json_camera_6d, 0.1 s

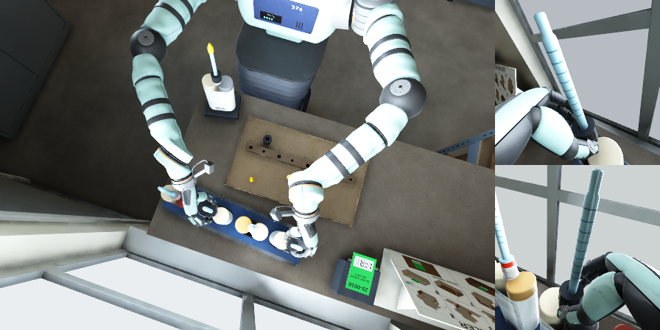R -103 129 809, 54 34 77, -31 93 -19, 35, tips 12 15 104, 18 63 105, 3 64 105. L 125 216 787, -36 48 80, -65 -74 16, 37, tips 13 -15 105, 18 -64 106, 3 -64 106. Base. Camera 1061, 0 -21 -98
{"right": {"position": [-0.103, 0.129, 0.809], "rotation": [0.779, 0.136, -0.612, -0.314, 0.930, -0.192], "gripper": 0.035, "thumb": [0.012, 0.015, 0.104], "index": [0.018, 0.063, 0.105], "middle": [0.003, 0.064, 0.105]}, "left": {"position": [0.125, 0.216, 0.787], "rotation": [-0.672, 0.460, -0.580, -0.648, -0.744, 0.161], "gripper": 0.037, "thumb": [0.013, -0.015, 0.105], "index": [0.018, -0.064, 0.106], "middle": [0.003, -0.064, 0.106]}, "base": [0.000, 0.000, 0.000]}

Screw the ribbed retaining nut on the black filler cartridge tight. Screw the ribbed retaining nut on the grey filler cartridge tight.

{"right": {"position": [-0.102, 0.127, 0.808], "rotation": [0.780, 0.124, -0.614, -0.301, 0.934, -0.195], "gripper": 0.036, "thumb": [0.012, 0.015, 0.104], "index": [0.018, 0.063, 0.105], "middle": [0.003, 0.064, 0.105]}, "left": {"position": [0.126, 0.216, 0.787], "rotation": [-0.667, 0.469, -0.578, -0.658, -0.735, 0.163], "gripper": 0.036, "thumb": [0.012, -0.015, 0.105], "index": [0.017, -0.064, 0.106], "middle": [0.003, -0.064, 0.106]}, "base": [0.000, 0.000, 0.000]}
